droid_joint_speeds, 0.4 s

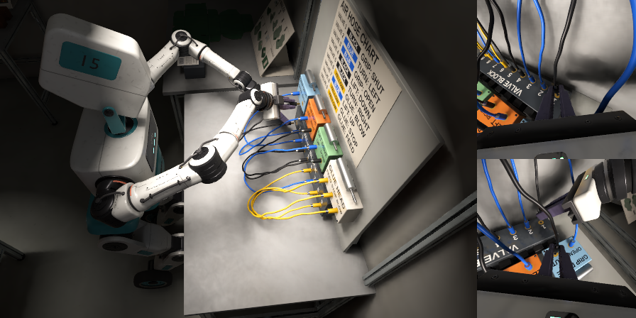R joints 112 -6 -107 62 -103 41 -80, 665 183 198, 70 43 -56, -1 80 60, 13. L joints 106 53 -120 94 -94 18 -117, 667 209 67, 70 -44 -56, 0 79 -61, 14. Torso joints 248. Base. Camera 374 -655 1037, 6 58 -82, 100 -10 0

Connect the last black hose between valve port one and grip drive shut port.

[-0.09, -0.08, 0.04, -0.27, 0.12, -0.02, -0.25, 1.00, -0.10, -0.10, 0.10, -0.21, 0.28, 0.02, -0.29, 1.00, 0.000, 0.000, 0.000, 0.000]
